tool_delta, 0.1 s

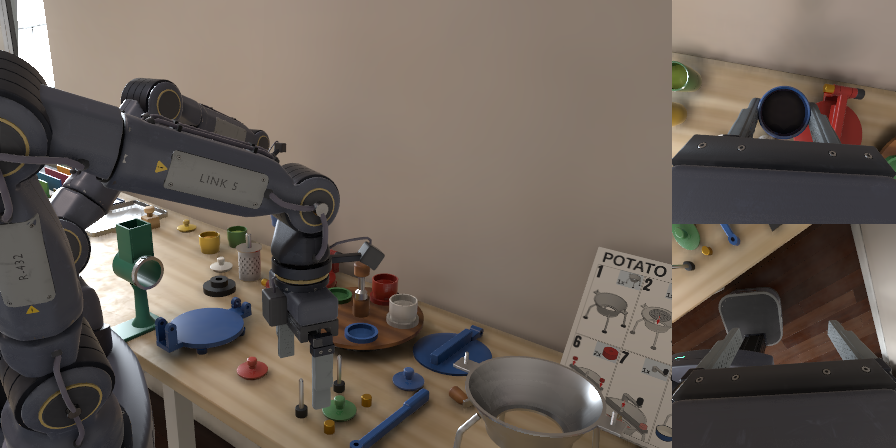R -37 435 673, 0 100 0, 40 0 -92, 110. L -135 524 1551, 28 88 37, 80 0 -59, 58. Base. Camera 687, 0 34 94, 100 -1 0

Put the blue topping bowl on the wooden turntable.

R500500500500500500500 L488547473500500500494 B500500500
